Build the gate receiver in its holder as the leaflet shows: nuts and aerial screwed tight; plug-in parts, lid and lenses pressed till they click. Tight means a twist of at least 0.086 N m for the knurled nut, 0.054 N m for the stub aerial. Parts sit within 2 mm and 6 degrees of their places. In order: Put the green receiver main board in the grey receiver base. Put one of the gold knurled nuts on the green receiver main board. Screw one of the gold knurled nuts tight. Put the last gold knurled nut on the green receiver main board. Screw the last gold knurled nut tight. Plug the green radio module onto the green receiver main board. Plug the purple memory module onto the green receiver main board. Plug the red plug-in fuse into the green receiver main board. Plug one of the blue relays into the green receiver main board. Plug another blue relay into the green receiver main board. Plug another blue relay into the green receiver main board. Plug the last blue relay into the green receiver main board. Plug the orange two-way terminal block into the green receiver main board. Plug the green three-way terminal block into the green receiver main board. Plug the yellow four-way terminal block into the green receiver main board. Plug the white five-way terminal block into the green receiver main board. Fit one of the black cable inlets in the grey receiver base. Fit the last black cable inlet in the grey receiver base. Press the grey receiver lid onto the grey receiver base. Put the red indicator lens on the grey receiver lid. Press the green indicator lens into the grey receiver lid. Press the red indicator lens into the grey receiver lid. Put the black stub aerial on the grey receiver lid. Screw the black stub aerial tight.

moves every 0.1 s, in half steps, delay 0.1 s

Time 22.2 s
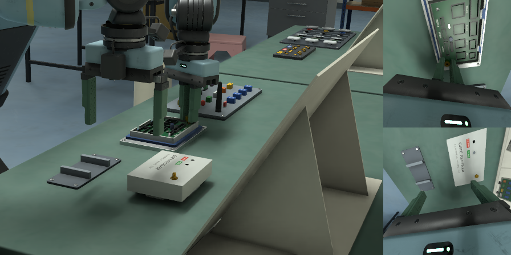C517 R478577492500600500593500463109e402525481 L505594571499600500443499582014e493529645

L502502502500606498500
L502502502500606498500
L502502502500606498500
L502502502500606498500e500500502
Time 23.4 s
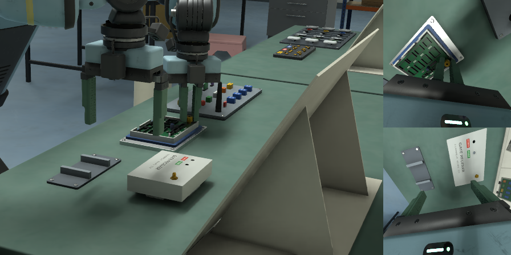C517 R478577492500600500593500463109e402525481 L505594571500600500596500527014e494533646

L500502500500500500510
L500502500500500500507
hold
hold
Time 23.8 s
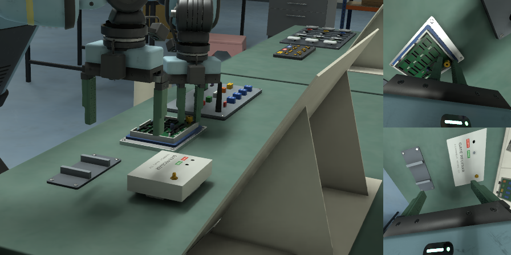C517 R478577492500600500593500463109e402525481 L505595571500600500596500527021e494533646

L500500500500474500500
L500500500500430500500
L502500500500400500500e500490498
L502498500500390500500
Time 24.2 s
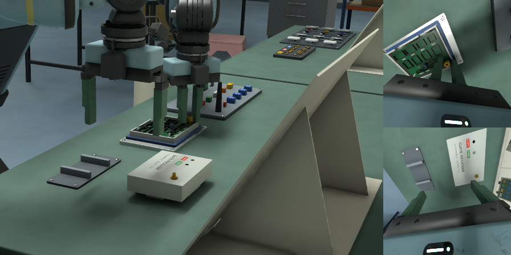C517 R478577492500600500593500463109e402525481 L505595571500600500575500566021e494532646

L500498500500390502500
L498498500500390502500
L500500500500390500500
L500500498500390500500e498486500
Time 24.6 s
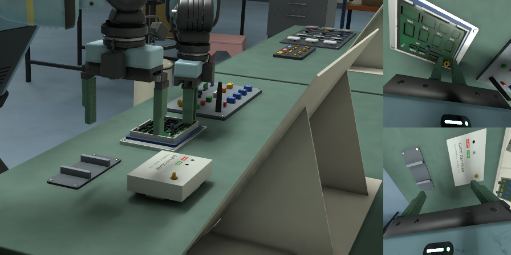C517 R478577492500600500593500463109e402525481 L505595571500600501501499600021e493531646

L500500498500390500500
L500500500500390502500
L500500502500390502500
L500500502500390500500
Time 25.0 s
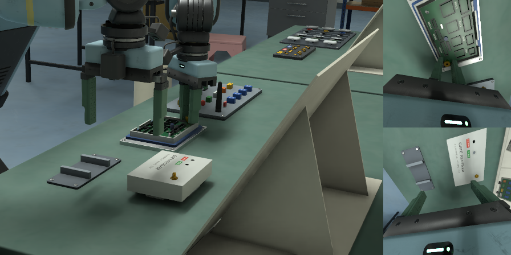C517 R478577492500600500593500463109e402525481 L505595571499600500426499568021e493529645

L500500500500390500500
L500500500500390500500e498486500
L500500500500392500500
L500498500500392500500
